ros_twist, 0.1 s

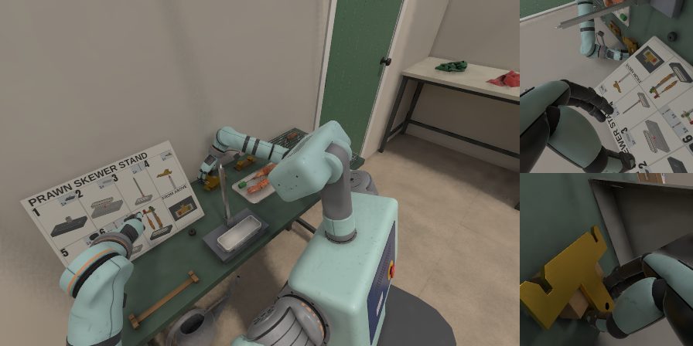R 710 -164 23, 33 -1 -95, 3 100 0, 15, tips 13 25 104, 20 53 105, 6 53 105. L 502 284 277, 86 6 -50, -7 100 0, 49, tips 12 -8 104, 20 -70 105, 6 -70 105. Base. Camera 38 400 727, 44 -64 -63, -83 -56 -2

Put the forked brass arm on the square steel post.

right_twist: {linear: {x: -0.009, y: -0.005, z: 0.050}, angular: {x: 0.00, y: 0.00, z: 0.00}}
right_gripper: {position: 0.000}
right_thumb: {thumb_x: 0.000, thumb_y: 0.000, thumb_z: 0.000}
right_index: {index_x: 0.000, index_y: 0.000, index_z: 0.000}
right_middle: {middle_x: 0.000, middle_y: 0.000, middle_z: 0.000}
left_twist: {linear: {x: 0.000, y: 0.000, z: 0.000}, angular: {x: 0.00, y: 0.00, z: 0.00}}
left_gripper: {position: 0.049}
left_thumb: {thumb_x: 0.000, thumb_y: 0.000, thumb_z: 0.000}
left_index: {index_x: 0.000, index_y: 0.000, index_z: 0.000}
left_middle: {middle_x: 0.000, middle_y: 0.000, middle_z: 0.000}
cmd_vel: {linear: {x: 0.000, y: 0.000}, angular: {z: 0.00}}
